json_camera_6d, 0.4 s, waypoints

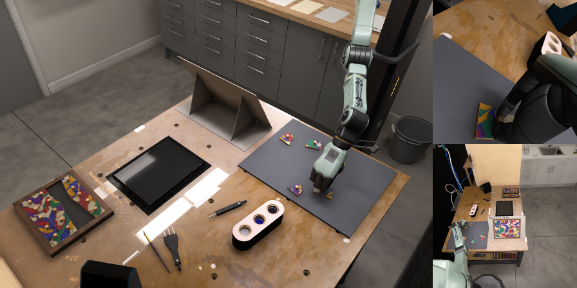R 390 157 1264, 0 72 69, -71 49 -51, 2, tips 19 40 148, 22 69 150, 7 53 88, -13 49 78. Base. Camera 1027, 0 -72 -69
{"arm": {"position": [0.390, 0.157, 1.264], "rotation": [0.702, 0.495, -0.511, -0.712, 0.485, -0.508], "gripper": 0.002, "thumb": [0.019, 0.040, 0.148], "index": [0.022, 0.069, 0.150], "middle": [0.007, 0.053, 0.088], "ring": [-0.013, 0.049, 0.078]}, "base": [0.000, 0.000, 0.000]}

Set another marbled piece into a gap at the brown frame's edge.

{"arm": {"position": [0.390, 0.134, 1.241], "rotation": [0.698, 0.498, -0.515, -0.716, 0.483, -0.504], "gripper": 0.000, "thumb": [0.019, 0.042, 0.149], "index": [0.021, 0.068, 0.149], "middle": [0.007, 0.052, 0.086], "ring": [-0.013, 0.049, 0.078]}, "base": [0.000, 0.000, 0.000]}
